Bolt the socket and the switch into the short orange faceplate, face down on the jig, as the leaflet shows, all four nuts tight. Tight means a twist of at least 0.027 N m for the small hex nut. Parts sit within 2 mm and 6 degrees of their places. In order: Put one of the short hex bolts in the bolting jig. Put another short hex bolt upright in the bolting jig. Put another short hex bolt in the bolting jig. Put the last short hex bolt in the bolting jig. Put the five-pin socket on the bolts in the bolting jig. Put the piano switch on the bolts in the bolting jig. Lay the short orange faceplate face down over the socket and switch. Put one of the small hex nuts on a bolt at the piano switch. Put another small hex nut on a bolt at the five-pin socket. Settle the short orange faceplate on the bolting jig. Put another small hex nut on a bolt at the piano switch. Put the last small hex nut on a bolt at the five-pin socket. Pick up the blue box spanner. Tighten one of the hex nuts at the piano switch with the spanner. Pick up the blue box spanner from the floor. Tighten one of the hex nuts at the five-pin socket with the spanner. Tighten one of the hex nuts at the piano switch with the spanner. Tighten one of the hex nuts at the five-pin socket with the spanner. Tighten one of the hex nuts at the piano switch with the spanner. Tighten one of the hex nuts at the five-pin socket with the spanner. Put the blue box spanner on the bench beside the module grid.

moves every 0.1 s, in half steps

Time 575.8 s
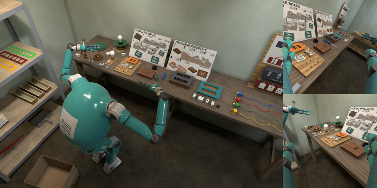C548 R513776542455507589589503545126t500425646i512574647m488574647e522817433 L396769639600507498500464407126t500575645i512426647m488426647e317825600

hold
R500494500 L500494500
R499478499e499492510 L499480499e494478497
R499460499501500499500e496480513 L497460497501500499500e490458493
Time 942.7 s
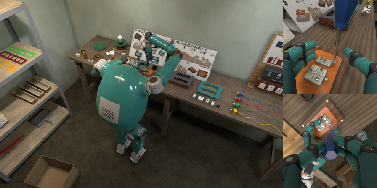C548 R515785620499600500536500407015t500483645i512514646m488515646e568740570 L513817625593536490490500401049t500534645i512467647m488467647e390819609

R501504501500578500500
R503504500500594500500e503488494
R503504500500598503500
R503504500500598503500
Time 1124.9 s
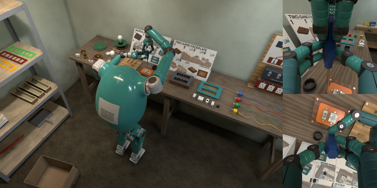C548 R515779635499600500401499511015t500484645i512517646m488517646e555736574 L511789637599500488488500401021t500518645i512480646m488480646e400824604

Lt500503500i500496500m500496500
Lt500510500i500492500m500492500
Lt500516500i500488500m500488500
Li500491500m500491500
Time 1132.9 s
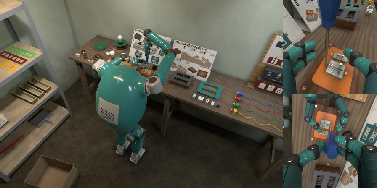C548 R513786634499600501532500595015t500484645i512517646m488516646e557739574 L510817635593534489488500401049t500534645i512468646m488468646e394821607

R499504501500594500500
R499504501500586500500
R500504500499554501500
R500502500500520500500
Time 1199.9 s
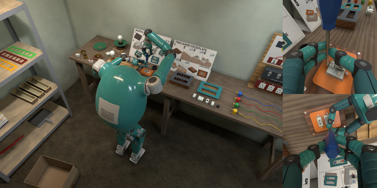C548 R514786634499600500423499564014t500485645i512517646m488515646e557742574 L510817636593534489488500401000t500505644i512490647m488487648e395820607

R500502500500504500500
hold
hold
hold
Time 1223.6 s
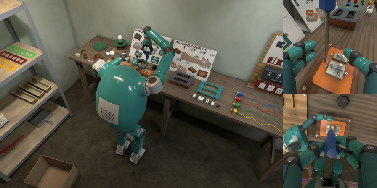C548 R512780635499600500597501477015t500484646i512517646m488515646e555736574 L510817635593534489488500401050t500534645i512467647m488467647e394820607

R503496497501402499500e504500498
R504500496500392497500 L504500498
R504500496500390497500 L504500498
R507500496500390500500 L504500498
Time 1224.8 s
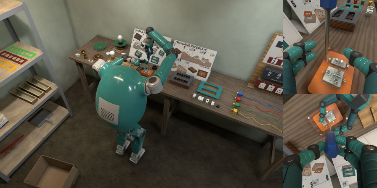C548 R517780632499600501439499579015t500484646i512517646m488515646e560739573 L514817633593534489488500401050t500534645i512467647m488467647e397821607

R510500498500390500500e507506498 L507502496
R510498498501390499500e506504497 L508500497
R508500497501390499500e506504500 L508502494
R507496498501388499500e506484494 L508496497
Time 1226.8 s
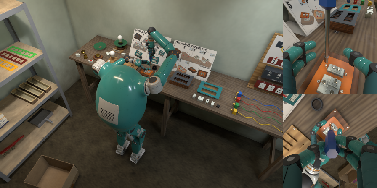C548 R520780631499600500538500408015t500484646i512517646m488515646e562741571 L518817631593534489488500401050t500534645i512467647m488467647e401822607

R500506500
R501514501500498500500
R501518501
R500514500
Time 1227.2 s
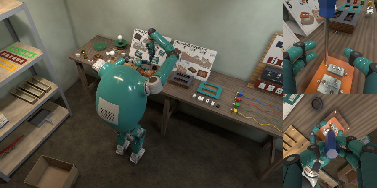C548 R521783631499600500539500408015t500484646i512517646m488515646e563742571 L518817631593534489488500401050t500534645i512467647m488467647e401822607

R500510500
R500508500
hold
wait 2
R500500500
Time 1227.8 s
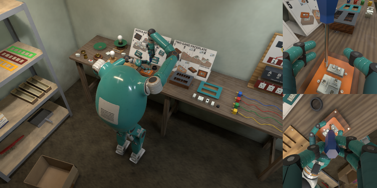C548 R521784631499600500539500408015t500484646i512517646m488515646e563743571 L518817631593534489488500401050t500534645i512467647m488467647e401822607

R501502499
R501504499
R500504500499508499500
R501502501499540499500
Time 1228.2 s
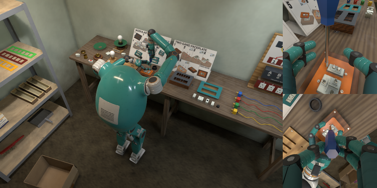C548 R521785631499600499533500406015t500484646i512517646m488515646e563744571 L518817631593534489488500401050t500534645i512467647m488467647e401822607

R501500501499576501500e503492497
R503502500500596503500
R503500500499600501500
R503500500499598501500
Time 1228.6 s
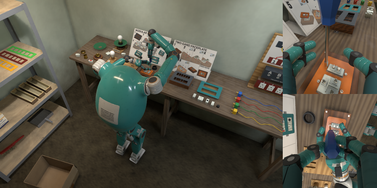C548 R521785631498600499465499406015t500484645i512517646m488515646e563743571 L518817631593534489488500401050t500534645i512467647m488467647e401822607

R503500500499592501500
R503500500500558500500
hold
hold
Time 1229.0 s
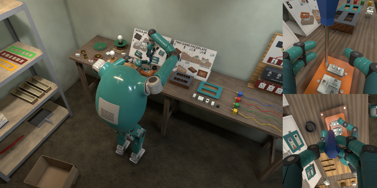C548 R522785631498600500435499424015t500484646i512517646m488515646e564743571 L518817631593534489488500401050t500534645i512467647m488467647e401822607

hold
R501502499499550501500e503492497
R503502497499598501500e506484494
R503502497499616501500e505472491
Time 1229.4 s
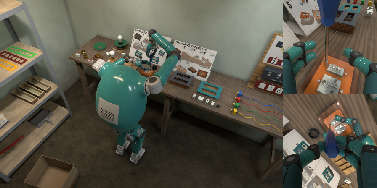C548 R522785631498600500408498461015t500484645i512517646m488515646e564741570 L518817631593534489488500401050t500534645i512467647m488467647e401822607

R500502497499618501500
R500500497499618501500
R500502497499618501500e504490496
R500502497499618501500
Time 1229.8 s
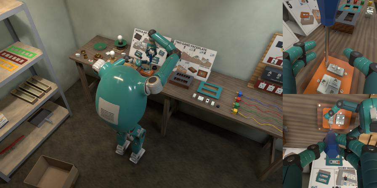C548 R522785630498600501407498537015t500484645i512517646m488515646e565738569 L518817631593534489488500401050t500534645i512467647m488467647e401822607

R498502496499616501500
R498500496499616501500e501488496
R499502499499618501500
R497502500499618501500
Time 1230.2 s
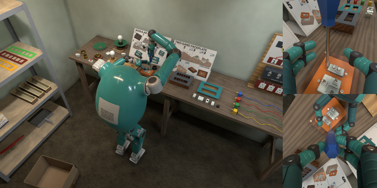C548 R522785629499600501470499595015t500484645i512517646m488515646e565735568 L518817631593534489488500401050t500534645i512467647m488467647e401822607

R497502500499618501500e499490499
R497502500500618500500
R497502500500618500500
R496502502499618501500e494486497
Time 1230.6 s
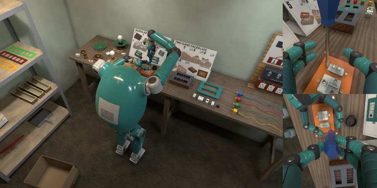C548 R521785629500600501563500577015t500484645i512517646m488515646e565733568 L518817631593534489488500401050t500534645i512467647m488467647e401822607

R497504503499618501500
R499504504499618501500
R500502503499618501500e494488500
R500502503499616501500i500489497m500493498
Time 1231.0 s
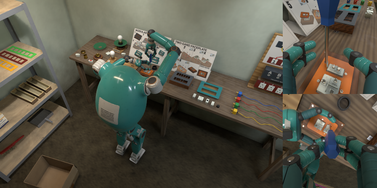C548 R521785630499600500600501500015t500484645i512517646m488515646e563730568 L518817631593534489488500401050t500534645i512467647m488467647e401822607

R500502503500608500500
R500502503500568500500
hold
R500502500500504500500
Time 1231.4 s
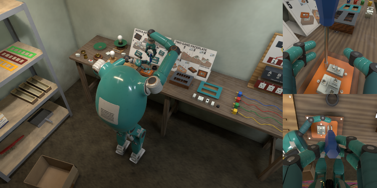C548 R521785630500600500591500460015t500485645i512517646m488515646e562729568 L518817631593534489488500401050t500534645i512467647m488467647e401822607

Re499494499
hold
hold
R500498500
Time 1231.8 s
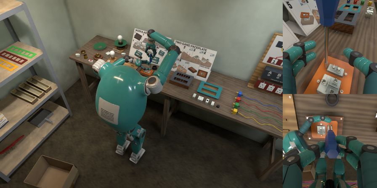C548 R520785630500600500591500459015t500485645i512517646m488515646e562728568 L518817631593534489488500401050t500534645i512467647m488467647e401822607

R500494500500492500500
R500494500500454500500
R500496497500412500500
R500500497500392500500t500511495i500489496m500494497e506510500
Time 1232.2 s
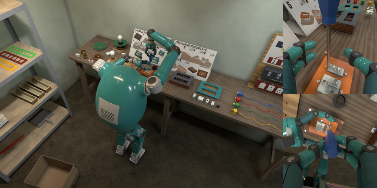C548 R520784630499600500600501502015t500485645i512518647m488515646e563729568 L518817631593534489488500401050t500534645i512467647m488467647e401822607

R501500496501388499500t500512495i500488496m500493497
R503500497501386499500
R503500497501386499500
R501500499501388499500e506510500
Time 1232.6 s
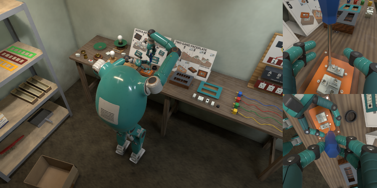C548 R521784629499600501572500569015t500485645i512518647m488515646e564732568 L518817631593534489488500401050t500534645i512467647m488467647e401822607

R503500500501388499500
R503500500501388499500
R503500500501388499500e503508500
R503500500500386497500
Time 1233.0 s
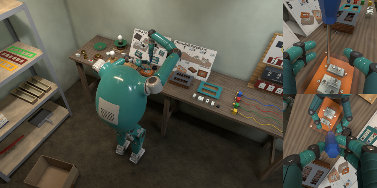C548 R522784629499600501485498599015t500485645i512518647m488515646e565735568 L518817631593534489488500401050t500534645i512467647m488467647e401822607

R503498503500386497500
R503502503499388499500
R503500503500388500500e501508501
R501500501501388499500
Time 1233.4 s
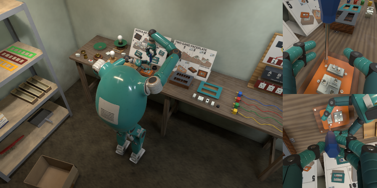C548 R522784630498600501416498555015t500485645i512518647m488515646e565737569 L518817631593534489488500401050t500534645i512467647m488467647e401822607

R500500503501388499500
R499500504501386499500
R499500504501386499500e497504503
R499500501501386499500
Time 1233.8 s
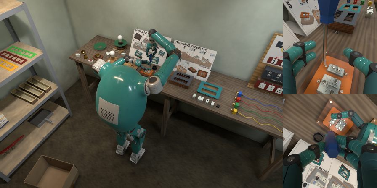C548 R522784631498600500404498473015t500485645i512518647m488515646e565739570 L518817631593534489488500401050t500534645i512467647m488467647e401822607

R499498501501388499500
R497500503501388499500
R497500503501388499500e494500503
R497500500501386499500
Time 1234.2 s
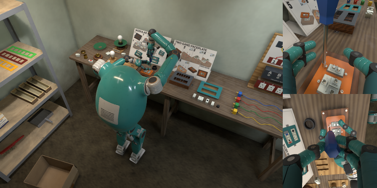C548 R522784631498600500456499410015t500485645i512518647m488515646e564740570 L518817631593534489488500401050t500534645i512467647m488467647e401822607

R497498500501386499500
R497502500500388497500
R497500500501396499500e497500503
R497500500500434500500
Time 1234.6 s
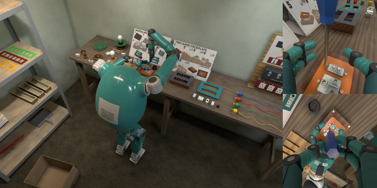C548 R521784631499600499533500405015t500485645i512518647m488515646e563741571 L518817631593534489488500401050t500534645i512467647m488467647e401822607

hold
Rt500509496i500489496m500495498
Rt500507497i500490497m500496499
R500500500500500500500
R500498500500498497500t500508497i500491497
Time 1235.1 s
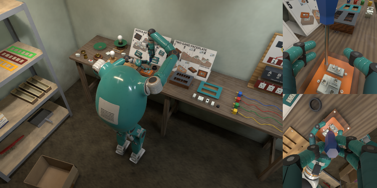C548 R521784631499600499536500407015t500484645i512517647m488515646e563741571 L518817631593534489488500401050t500534645i512467647m488467647e401822607

R500496500500498494500
R503496500
R507500501
R507502501
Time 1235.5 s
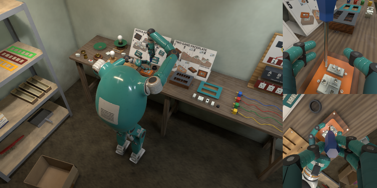C548 R522784631501600499537499407015t500484645i512517647m488515646e562740571 L518817631593534489488500401050t500534645i512467647m488467647e401822607

R503502500
hold
hold
R499500499
R496500499
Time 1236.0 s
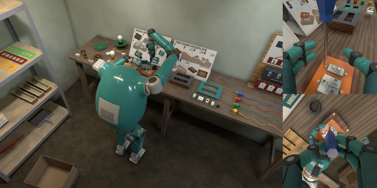C548 R522784631501600499537499407015t500484645i512517647m488515646e563740571 L518817631593534489488500401050t500534645i512467647m488467647e401822607

R496500499499500501500
hold
hold
R500504500
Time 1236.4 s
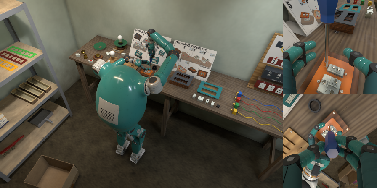C548 R521784631501600498537498407015t500484645i512517647m488515646e562741571 L518817631593534489488500401050t500534645i512467647m488467647e401822607

R501506499
R501506499
R501504501500508500500
R501504501500546500500
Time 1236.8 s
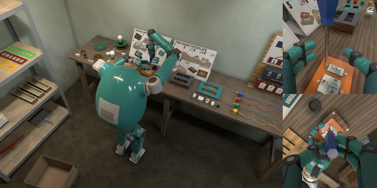C548 R521785631501600499535498406015t500484645i512517646m488515646e563741571 L518817631593534489488500401050t500534645i512467647m488467647e401822607

R500504500500588500500t500509497i500490496
R501504499499608501500t500510496i500489496m500495498e501496499
R501504499499612501500t500511496i500488496m500494498
R501502499499614501500t500512496
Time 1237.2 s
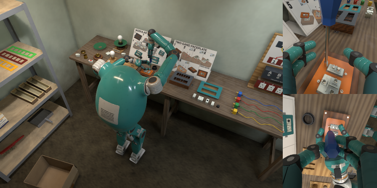C548 R522785631499600498464498407015t500484645i512517646m488515646e563741571 L518817631593534489488500401050t500534645i512467647m488467647e401822607

R500502500499614501500m500494498e504494496
R500502500499614501500
R501502499499612501500
R500502497499612501500
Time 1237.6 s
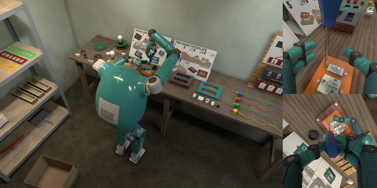C548 R522785630497600498406497465014t500485645i512517646m488515646e564740570 L518817631593534489488500401050t500534645i512467647m488467647e401822607

R499502499499614501500e506490494
R500502500500612503500
R500502500499612501500
R499504499499612501500
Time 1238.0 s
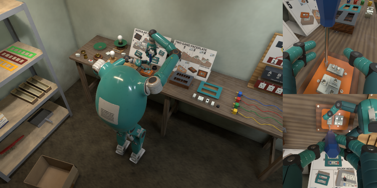C548 R522785630496600500412497547014t500485646i512517646m488515646e565738569 L518817631593534489488500401050t500534645i512467647m488467647e401822607

R497502500499612501500e503492497
R499502501499612501500
R499502501499614501500e501486496
R500502500499612501500
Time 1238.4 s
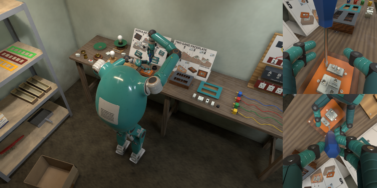C548 R521785630497600502477498597014t500485646i512517646m488515646e565736568 L518817631593534489488500401050t500534645i512467647m488467647e401822607

R500502500500612500500
R499502501500612500500e496488499
R499502501499612501500
R500502500499612501500e494484497
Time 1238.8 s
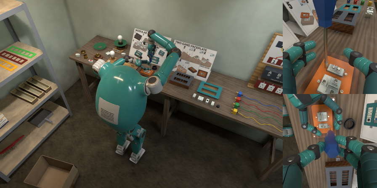C548 R521785630499600503557498582014t500485646i512517646m488515646e565733568 L518817631593534489488500401050t500534645i512467647m488467647e401822607

R500502500499612501500
R500502503500614500500
R500502503499614501500
R501502501499612501500e493484499
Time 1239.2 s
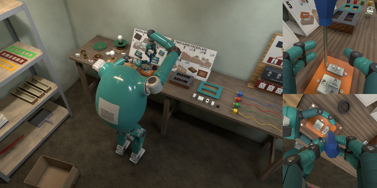C548 R521785631501600502599499511014t500485646i512517646m488515646e563731568 L518817631593534489488500401050t500534645i512467647m488467647e401822607

R500502500500604500500
R500502500500564500500
R500502500500522500500
R501502501500504500500
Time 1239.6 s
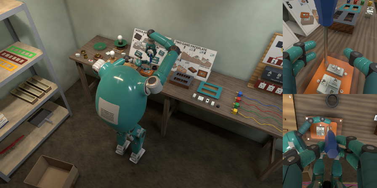C548 R521785631501600501593499462014t500485646i512517646m488515646e562729568 L518817631593534489488500401050t500534645i512467647m488467647e401822607

hold
hold
hold
R500498500
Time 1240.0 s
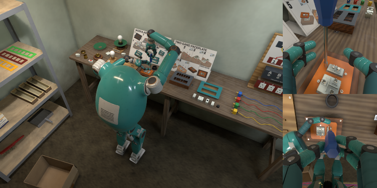C548 R521785631501600501592499462014t500485646i512517646m488515646e562729568 L518817631593534489488500401050t500534645i512467647m488467647e401822607

R501494499500492500500
R500494500500454500500
R500498500501412499500
R499500499501392499500e506508500
